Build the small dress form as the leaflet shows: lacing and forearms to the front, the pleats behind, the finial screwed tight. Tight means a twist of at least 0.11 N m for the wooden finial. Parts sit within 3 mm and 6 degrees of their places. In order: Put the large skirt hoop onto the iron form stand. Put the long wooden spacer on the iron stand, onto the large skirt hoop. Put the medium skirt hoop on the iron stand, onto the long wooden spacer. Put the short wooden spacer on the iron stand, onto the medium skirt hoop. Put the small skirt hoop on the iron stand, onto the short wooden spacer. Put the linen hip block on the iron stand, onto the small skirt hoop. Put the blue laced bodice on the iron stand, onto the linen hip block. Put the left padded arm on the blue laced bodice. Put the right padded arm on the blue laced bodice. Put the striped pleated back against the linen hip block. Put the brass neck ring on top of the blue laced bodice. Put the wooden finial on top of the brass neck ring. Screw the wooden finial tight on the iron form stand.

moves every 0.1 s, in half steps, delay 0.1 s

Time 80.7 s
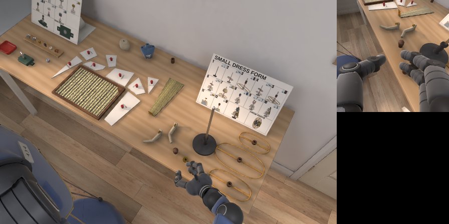C558 R515803357462562569587499549031t500473676i515526678m485526678e503739204

B454552459
B457549461
B460546463
B464540468
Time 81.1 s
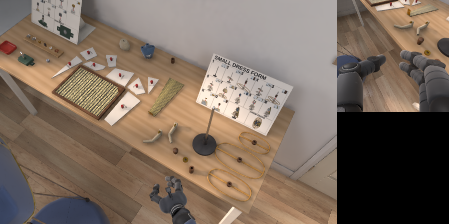C558 R492803341470562573592499538031t500473676i515526678m485526678e461739190

B469534473
B475528478
B481521483
B487514489
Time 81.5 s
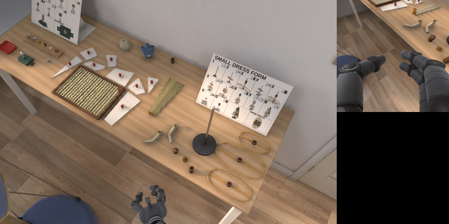C558 R476803332476562575595499531031t500473676i515526678m485526678e431739184

B494506495
hold
hold
hold
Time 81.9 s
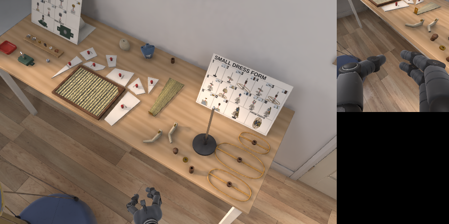C558 R473803331477562575595499530031t500473676i515526678m485526678e424739183

hold
hold
hold
hold
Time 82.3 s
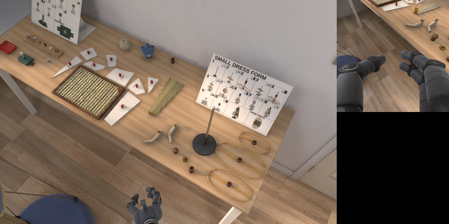C558 R473803331477562575595499530031t500473676i515526678m485526678e424739183

hold
R519498511500508498500
R539498523503518494500
R562500536503526492500
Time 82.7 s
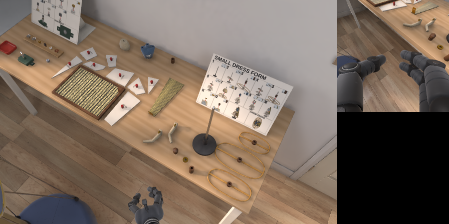C558 R476803332480562576596499526031t500473676i515526678m485526678e424740183

R577500544503532490500
R588500550504536488500
R593500548504538486500
R592500550504540486500
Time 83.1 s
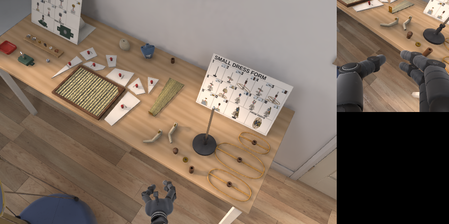C558 R493804341501560580600492505031t500472676i515526678m485526678e421748189

R590502550504540486500
R590502552502540486500
R592500552502540486500
R592500554502540486500
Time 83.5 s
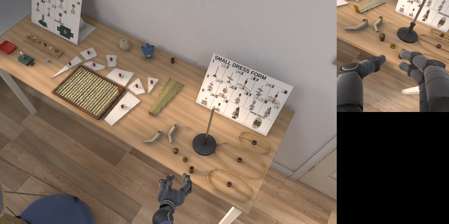C558 R513805352527557577596484478031t500472676i515526678m485526678e419760201

R592502552500542486500
R592502552500542486500e492556592
R592502552500540488500e498550596
R590502554498540488500e502546605
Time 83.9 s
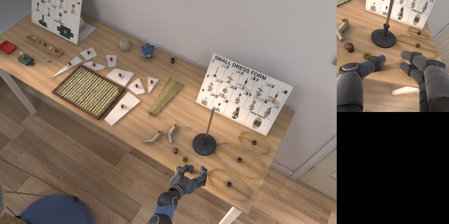C558 R534806362551554567585477453032t500472676i515526678m485526678e417771218

R590502554498542488500e506540612
R590506554498542488500e513532617
R590510552495540489500e523522620
R586516550495540489500e530512623
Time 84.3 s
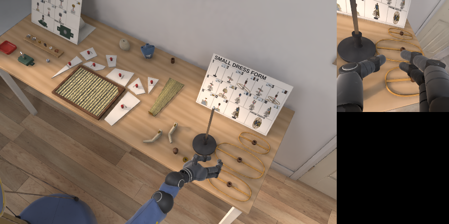C558 R554808373571551550568471433032t500472676i515526678m485526678e419779240

R583520545495540489500e536502624
R574524538495536489500e537494618
R563526530495532489500e536490608
R546524520495526489500
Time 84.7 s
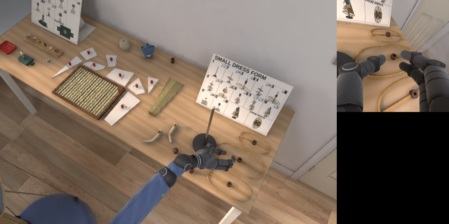C558 R571813381583547529548465419032t500472676i515526678m485526678e426780264

R531518512497520492500
R515508506
hold
hold
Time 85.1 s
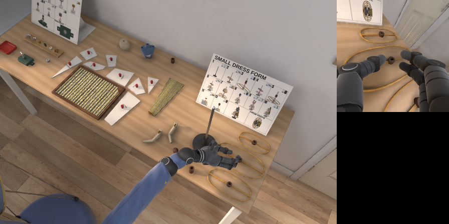C558 R577817383588544519537462415032t500472676i515526678m485526678e430779277

hold
R510506499498502500500
R521516497
R529524498500502500500
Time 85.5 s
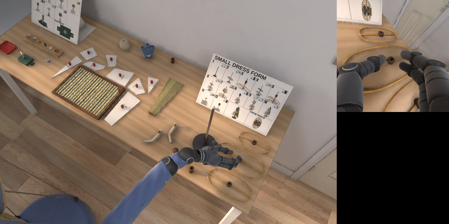C558 R579818383588544518537462415032t500472676i515526678m485526678e431778278

R528524500500502500500
R526522503
R522520503
R516516504
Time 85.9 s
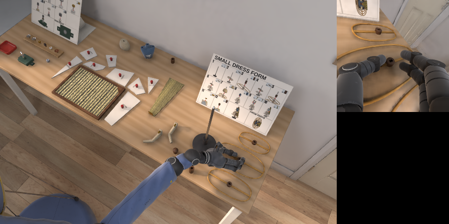C558 R585824383588544517536462415032t500472676i515526678m485526678e433777284

R514510504e516488518
R510508503e514490514
R508508501e510492513
R504508501t500498501e507496511
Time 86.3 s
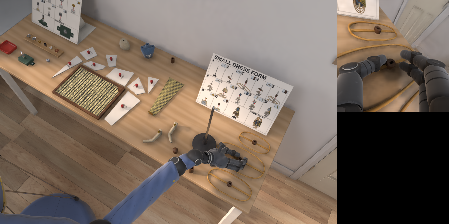C558 R588826383588544517536462415029t500475676i515526678m485526678e435775286

Rt500496502e505496509
Rt500495502
Rt500494502
Rt500498501m500489500
Rt500511501m500490501
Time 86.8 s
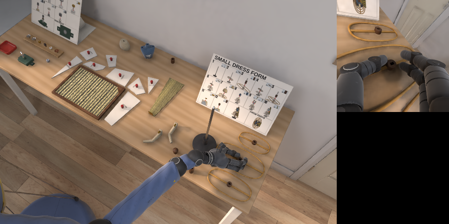C558 R589826384588544518536463415028t500476675i515526678m485526678e436775287

Rt500511502m500490501
Rm500490499
Rt500505501m500487498
Rm500485497
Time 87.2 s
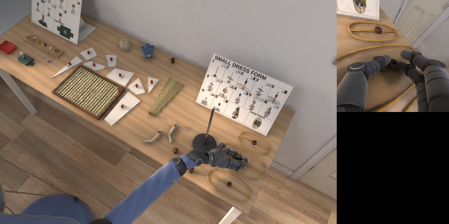C558 R589827384588544518536462415018t500483678i515526678m485521681e436775287

hold
R498504498
Rt500505499m500487496
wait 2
R498486498
R498462498
R492428497498498504500e510496473
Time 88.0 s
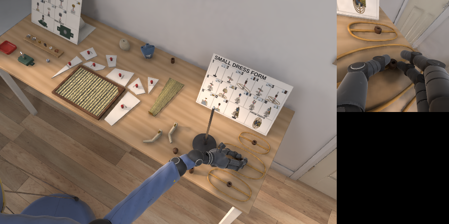C558 R588826383588544517536462415019t500482679i515526678m485520682e436775287

R483406494497494508500e509494459
R468396486497490506500e502500442
R454396480498488502500e493506432
R446400479500486498500e485508427
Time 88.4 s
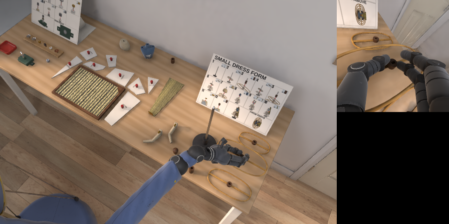C558 R586810382586547520540462417019t500482679i515526678m485520682e436775278

R442402480502484496500e481508429
R440404480503484494500e480506433
R435406486503486494500e480506439
R435406488503488494500e481504447
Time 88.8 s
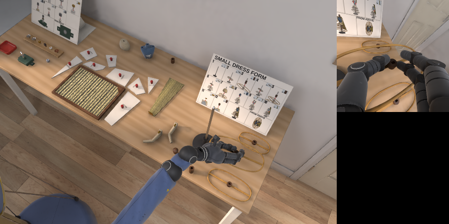C558 R574790378584546529548462421019t500482679i515526678m485520682e432777263

R435406492503488494500e482504455
R434404493505490495500e485504464
R432406497504490497500e485504472
R433406503502492498500e490502485
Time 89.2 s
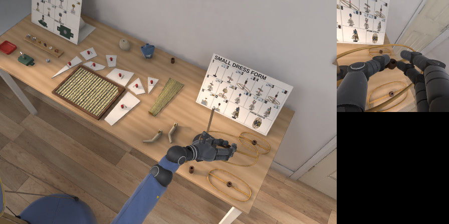C558 R561771376583542537553462424019t500482679i515526678m485520682e429777253

R434404508502494498500e495502495
R432406513502494500500e497502508
R431408519e502502518
R432408525500498502500e512498530
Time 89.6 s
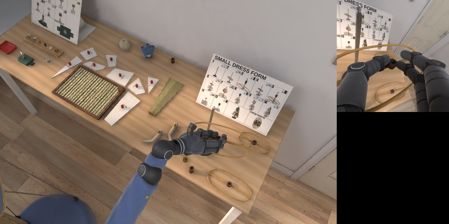C558 R547752378581541541556463426019t500482679i515526678m485520682e427778251

R433412534499500504500e525492538
R431416548499502504500
R432428558498504504500
R442450559496504503500
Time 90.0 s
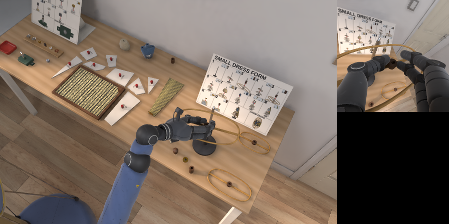C558 R534735384581542542557464426019t500482679i515526678m485520682e434774256

R454470557
R461486553498502500500
R468496548498500500500
R478500531498500500500
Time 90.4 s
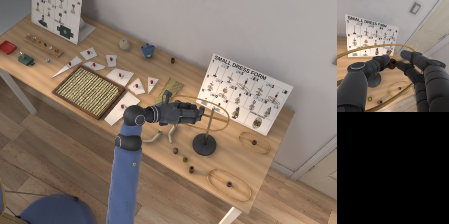C558 R524729395581544539555463425019t500482679i515526678m485520682e459753254

R481502522
hold
hold
hold
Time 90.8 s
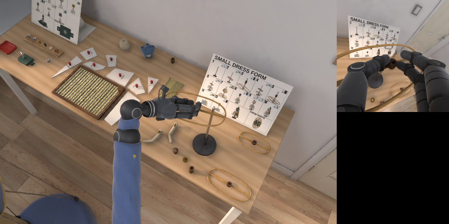C558 R522729399582544538555462426019t500482679i515526678m485520682e465746256

hold
hold
R494498501
hold
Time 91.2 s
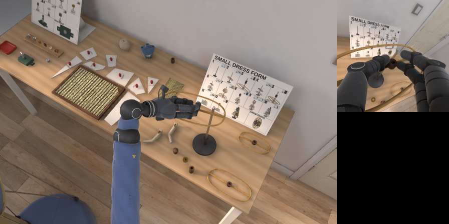C558 R522729399581544538555463426019t500482679i515526678m485520682e464748256

hold
R498496502
R507498507
R519498511
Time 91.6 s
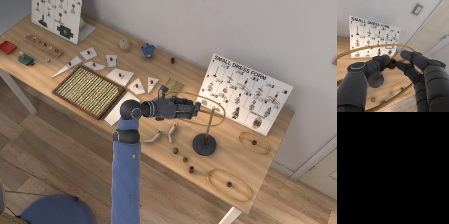C558 R522729399581544538555462426019t500482679i515526678m485520682e465747256

R532498514500498498500
R544498518
R550502519502498498500
R552500519
